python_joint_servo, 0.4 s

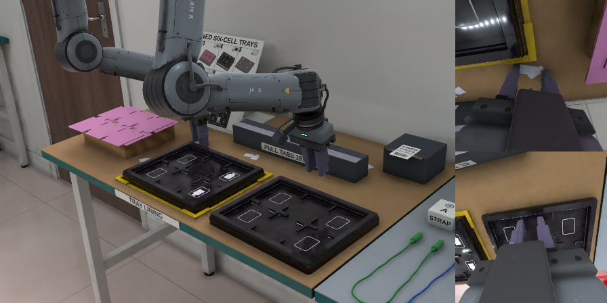R joints -32 11 16 111 -43 -62 35, 265 -341 100, 21 0 -98, 0 -100 0, 24. L joints -12 -9 -9 82 28 -67 141, 337 149 13, 4 -2 -100, 34 94 0, 43. Torso joints 652. Base. Camera -727 -1087 732, 62 66 -42, 70 -71 -7
right.servo_j([-0.559, 0.193, 0.274, 1.929, -0.745, -1.084, 0.617])
right.gripper.move(0.024)
left.servo_j([-0.203, -0.164, -0.165, 1.439, 0.486, -1.173, 2.469])
left.gripper.move(0.043)
torso.move(0.652)
base.move(0.000, 0.000, 0.000)

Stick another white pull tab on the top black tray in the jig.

right.servo_j([-0.561, 0.193, 0.274, 1.931, -0.746, -1.084, 0.617])
left.servo_j([-0.202, -0.170, -0.152, 1.423, 0.475, -1.157, 2.468])
left.gripper.move(0.036)
